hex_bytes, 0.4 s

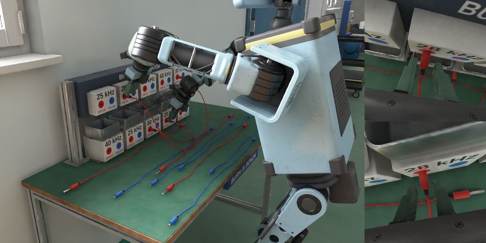R -55 559 1557, -42 87 25, 51 0 86, 26. L -219 363 1328, -42 87 26, 52 0 85, 26. Base. Camera 624, 0 35 94, 100 0 0

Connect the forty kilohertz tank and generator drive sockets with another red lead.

67383C51C7F57EB7FAC2C6B47B15948087DE800C2D800800800
